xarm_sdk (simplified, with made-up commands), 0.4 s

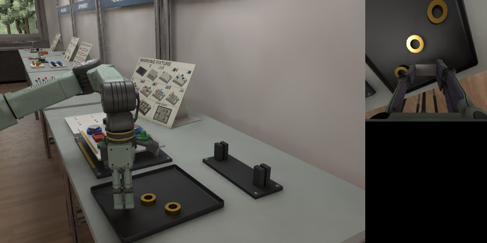R 478 -418 904, 0 0 -100, -56 -83 0, 45. Base. Camera 179 -1015 1305, 59 74 -31, 78 -63 0
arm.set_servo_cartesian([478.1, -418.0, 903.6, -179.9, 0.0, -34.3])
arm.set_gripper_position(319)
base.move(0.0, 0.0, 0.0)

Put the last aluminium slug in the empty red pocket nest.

arm.set_servo_cartesian([485.7, -387.6, 977.2, -180.0, -0.1, -32.3])
arm.set_gripper_position(242)
base.move(0.0, -0.2, 0.0)
